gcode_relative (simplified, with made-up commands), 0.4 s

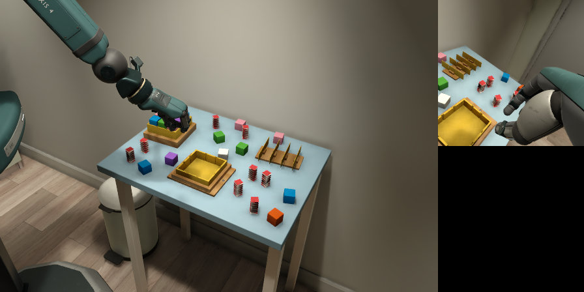R 550 -29 217, 18 29 -94, 85 -52 0, 5, tips 15 32 125, 16 61 125, 6 43 75. Base. Camera 460 -831 743, 20 78 -59, 97 -23 2

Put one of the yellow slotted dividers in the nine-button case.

G91 G1 X0.1 Y0.1 Z-36.2 A0.0 B0.0 C0.0 S5.2
